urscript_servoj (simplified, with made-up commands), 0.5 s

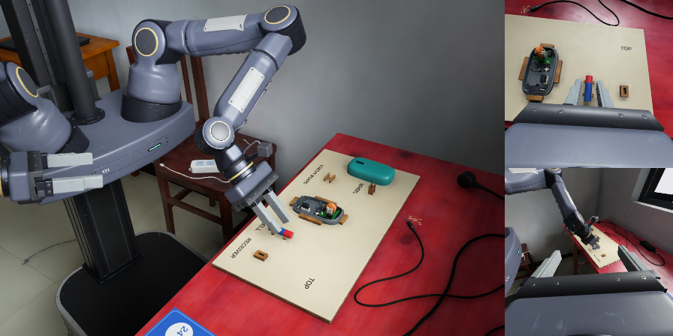R joints 28 21 -9 121 63 75 19, 396 -195 245, 35 91 -21, 93 -31 19, 110. L joints 19 74 46 105 47 -71 108, 571 88 42, 67 13 -74, 19 -98 0, 28. Torso joints 500. Camera 1050 -440 661, -60 57 -56, 71 70 -5
right: servoj([0.4886, 0.3728, -0.1588, 2.1053, 1.1072, 1.3176, 0.3250])
right: rq_move(0)
left: servoj([0.3387, 1.2873, 0.8100, 1.8325, 0.8174, -1.2418, 1.8833])
left: rq_move(189)
set_torso([0.500])

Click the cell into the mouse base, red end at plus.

left: servoj([0.3399, 1.3084, 0.7933, 1.8148, 0.7964, -1.2308, 1.8889])
left: rq_move(254)
